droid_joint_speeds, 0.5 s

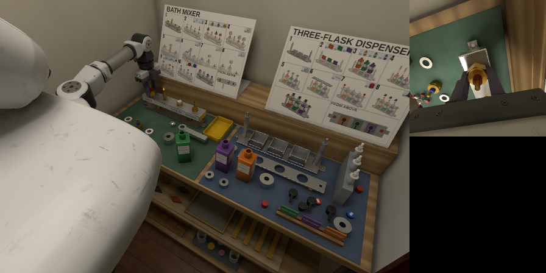R joints -56 98 90 59 83 94 97, 829 285 87, 0 -1 -100, 98 -18 0, 34. Torso joints 600. Camera 97 -315 676, 66 30 -69, 40 -91 -1

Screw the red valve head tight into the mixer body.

[0.00, -0.02, -0.02, 0.00, 0.04, 0.02, 1.33, 0.79, 0.000]
